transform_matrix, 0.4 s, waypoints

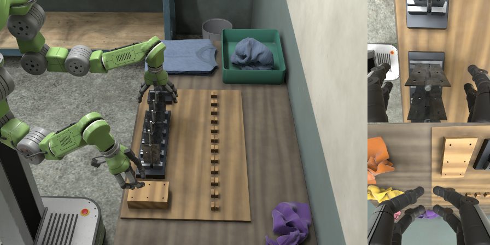R 539 -341 228, 42 0 -91, 0 100 0, 14, tips 18 -15 146, 18 15 147, -18 15 147, -18 -15 146. L 555 188 138, 0 7 -100, 100 0 0, 126, tips 19 74 146, 18 -74 147, -18 -74 146, -18 74 147. Base. Camera 751 -1300 1369, -4 73 -68, 100 5 -2
right matrix: -0.905 -0.002 0.425 0.539 -0.001 1.000 0.002 -0.341 -0.425 0.001 -0.905 0.228; gripper: 0.014; thumb: 0.018 -0.015 0.146; index: 0.018 0.015 0.147; middle: -0.018 0.015 0.147; ring: -0.018 -0.015 0.146
left matrix: -0.004 1.000 0.003 0.555 0.998 0.004 0.068 0.188 0.068 0.004 -0.998 0.138; gripper: 0.126; thumb: 0.019 0.074 0.146; index: 0.018 -0.074 0.147; middle: -0.018 -0.074 0.146; ring: -0.018 0.074 0.147
base: 0.000 0.000 0.000

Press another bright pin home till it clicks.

right matrix: -0.905 -0.002 0.425 0.539 0.000 1.000 0.003 -0.343 -0.425 0.002 -0.905 0.228; index: 0.018 0.016 0.147; middle: -0.018 0.014 0.146; ring: -0.018 -0.016 0.146
left matrix: -0.003 1.000 0.000 0.555 0.998 0.003 0.070 0.136 0.070 0.000 -0.998 0.127; index: 0.018 -0.074 0.146; ring: -0.018 0.074 0.146
